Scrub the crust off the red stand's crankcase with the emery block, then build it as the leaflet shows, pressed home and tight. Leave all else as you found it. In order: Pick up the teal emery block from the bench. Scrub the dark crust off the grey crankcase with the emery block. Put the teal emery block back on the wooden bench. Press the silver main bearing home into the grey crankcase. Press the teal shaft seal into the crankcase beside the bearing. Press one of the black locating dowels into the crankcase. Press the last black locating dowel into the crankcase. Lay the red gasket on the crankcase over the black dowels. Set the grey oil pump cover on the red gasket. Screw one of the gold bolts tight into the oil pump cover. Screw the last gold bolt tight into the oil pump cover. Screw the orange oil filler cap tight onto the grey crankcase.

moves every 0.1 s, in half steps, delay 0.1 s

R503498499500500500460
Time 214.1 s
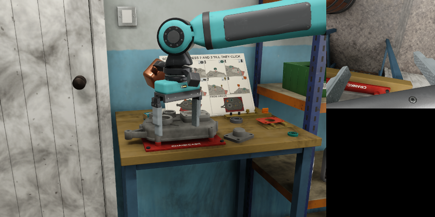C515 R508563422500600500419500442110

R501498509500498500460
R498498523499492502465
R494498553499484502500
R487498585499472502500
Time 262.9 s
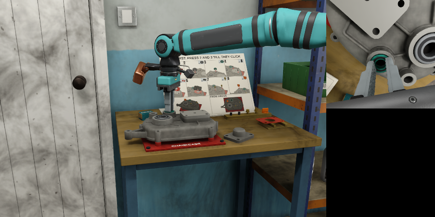C515 R504571502499600500462500407018

R502542501
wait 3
R503536499
R503528499
R503522499
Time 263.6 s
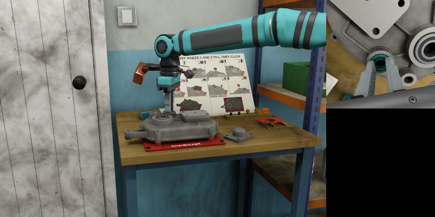C515 R504571502499600500462500407018

R503514499
R503506499
R503502499
R503506499
R503514499
R503526499
R503536499
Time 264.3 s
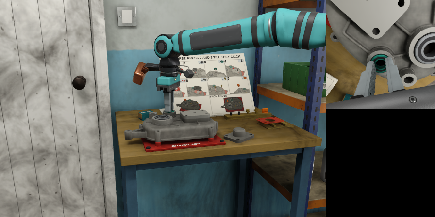C515 R504571502500600500462500407018

R503544499
R503552499
R503554499
hold
hold
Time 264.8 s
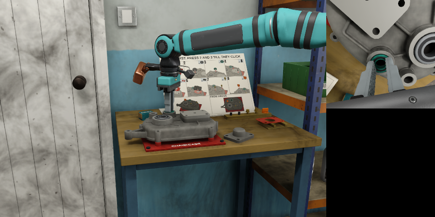C515 R504571502499600501462500407018

hold
R503528499
R503506499
R503490499
R508478503
R527466514500494500500
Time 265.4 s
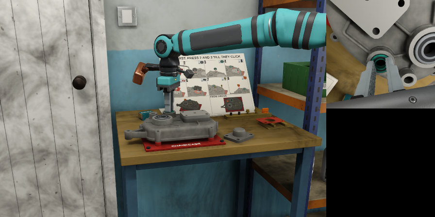C515 R504571502500600500462500407018

R554456527502490501500
R585462547502484501500
R608474561500482500500
R621490572500480500500
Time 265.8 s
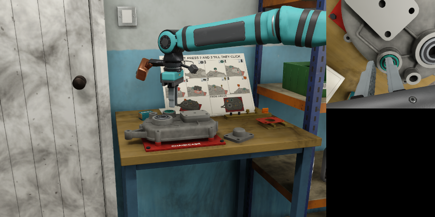C515 R510567505500600500466500406018

R628502577500478500512
R630508575500478500500
R630510575500478500500
R630516575500478500500
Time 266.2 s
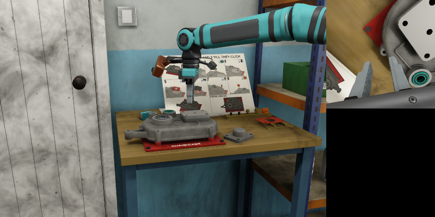C515 R527566517500600500476500403030

R630518577500478500500
R630520575502478501500
R629524575503478499500
R627528574503478499500
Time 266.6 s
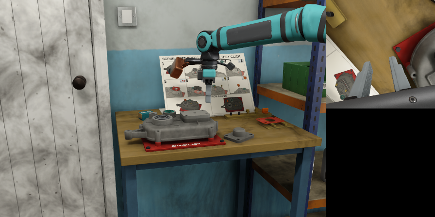C515 R549570530499600499489499401030

R622534570501478498500
R609542564501480498500
R590546553500484500500
R562546534501488498500
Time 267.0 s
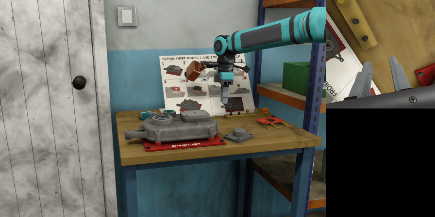C515 R566575541499600500500500400030

R536538519
R516524508
hold
hold
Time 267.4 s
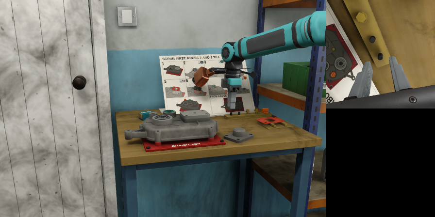C515 R572581544500600500504500400030

hold
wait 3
R499498497
R497496497
hold
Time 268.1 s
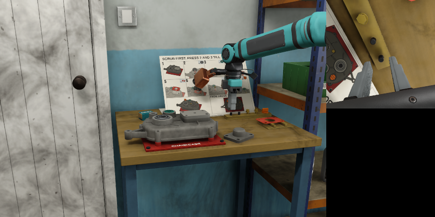C515 R572581545500600500504500400030

hold
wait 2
R501506498
R501514498
R501526498
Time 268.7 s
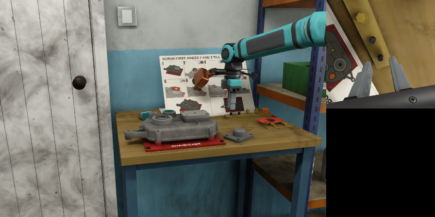C515 R572581544500600500504500400030

R501530498
R501530498
R501524498
R501516498
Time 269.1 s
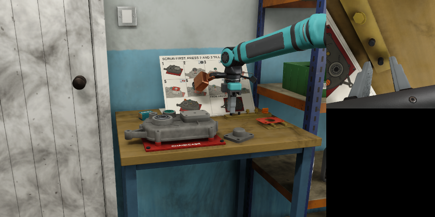C515 R572585544500600500504500400030

hold
hold
hold
hold
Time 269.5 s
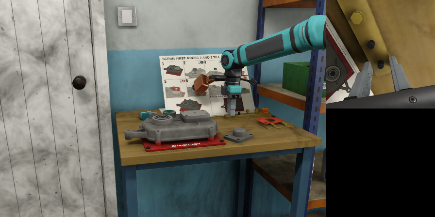C515 R572588544500600500504500400030

R501498498500500500469
hold
hold
hold
hold
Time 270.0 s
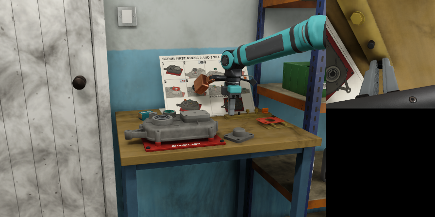C515 R572588544500600500504500400008

hold
R499490497
R499478497
R496466494
R488456487
R469450472
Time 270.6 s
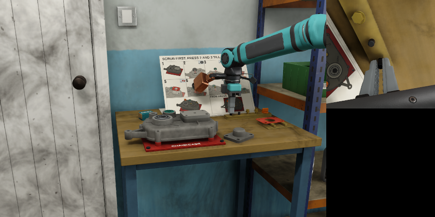C515 R572585544500600500504500400008

R445444451
R423442431
R404440416
R397442407
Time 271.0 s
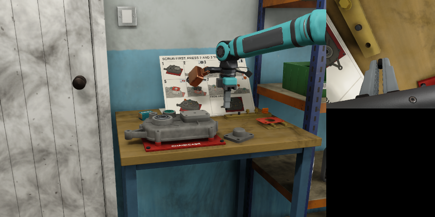C515 R564577538500600500504500400008

R393444405
R392446403
R391448405
R392450403
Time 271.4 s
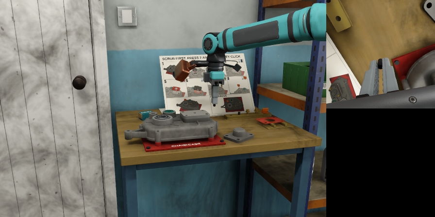C515 R546568522501600500504500400008

R392454403
R390456402
R390460402
R396472409
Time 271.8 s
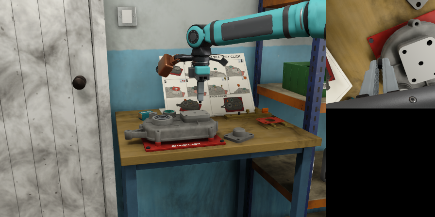C515 R532563509501600500504500400008

R408488419
R429504435
R455518459
R478518478499500502500
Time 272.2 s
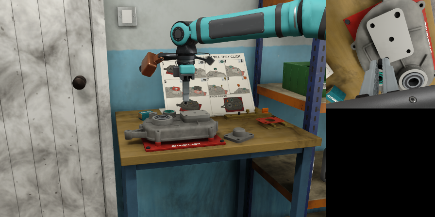C515 R517562496501600500504500400008

R493514491
R499506496
hold
hold
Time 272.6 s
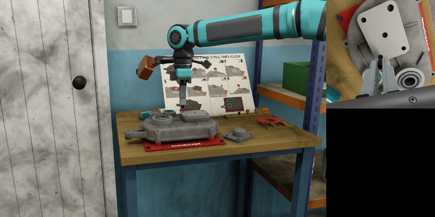C515 R516564495500600500504500400008

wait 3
R504496501
hold
hold
R504504499
R504512499
R504518499
R502520501
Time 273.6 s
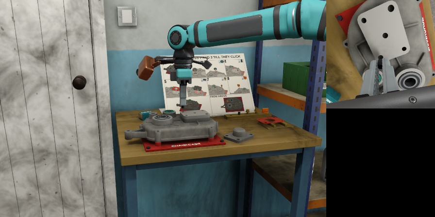C515 R517565495500600500504500400008

R502520501
R502520501
R503520499
R503518499
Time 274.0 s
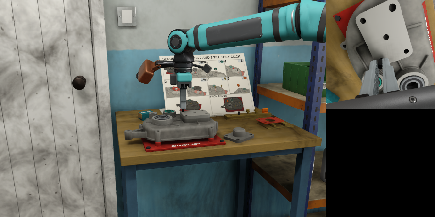C515 R516568496500600500504500400008

R502518501
hold
hold
hold
